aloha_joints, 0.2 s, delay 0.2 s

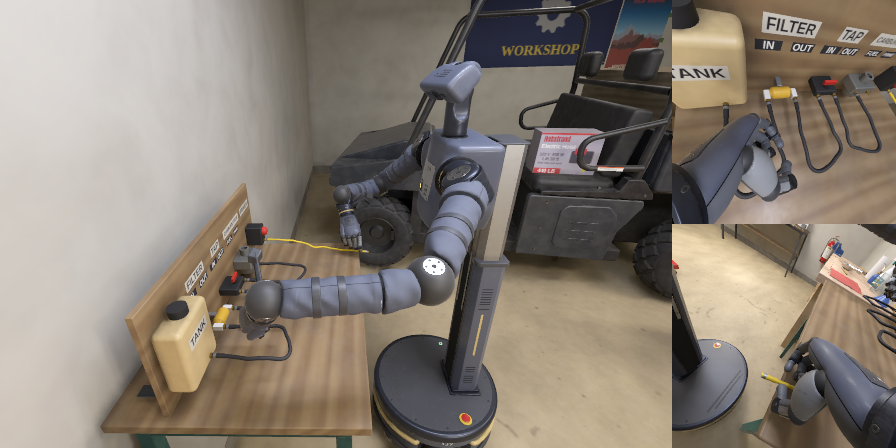R joints 34 38 -54 116 82 -78 -32, 334 -65 14, -22 -2 -97, -10 99 0, 10, tips 17 29 107, 17 65 108, 7 44 74, -10 40 66, -21 39 60. L joints 57 61 -50 59 110 -78 11, 563 416 116, -32 -70 -64, -90 3 43, 11, tips 18 -28 107, 17 -65 108, 7 -43 74, -10 -40 66, -22 -39 59. Torso joints 741. Base. Camera 375 1025 655, 4 -90 -44, -100 -3 -2
[0.999, 1.068, -0.881, 1.038, 1.918, -1.366, 0.200, 0.11, 0.018, -0.028, 0.107, 0.017, -0.065, 0.108, 0.007, -0.043, 0.074, -0.010, -0.040, 0.066, -0.022, -0.039, 0.059, 0.601, 0.671, -0.934, 2.020, 1.431, -1.369, -0.562, 0.11, 0.017, 0.029, 0.107, 0.017, 0.065, 0.108, 0.007, 0.044, 0.074, -0.010, 0.040, 0.066, -0.021, 0.039, 0.060, 0.741, 0.000, 0.000, 0.000]

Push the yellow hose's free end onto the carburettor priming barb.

[1.000, 1.067, -0.882, 1.037, 1.917, -1.366, 0.200, 0.11, 0.018, -0.028, 0.107, 0.017, -0.065, 0.108, 0.007, -0.043, 0.074, -0.010, -0.040, 0.066, -0.021, -0.039, 0.059, 0.564, 0.671, -0.951, 1.991, 1.399, -1.332, -0.597, 0.05, 0.017, 0.033, 0.106, 0.018, 0.061, 0.108, 0.007, 0.044, 0.074, -0.010, 0.040, 0.066, -0.021, 0.039, 0.059, 0.741, 0.000, 0.000, 0.000]
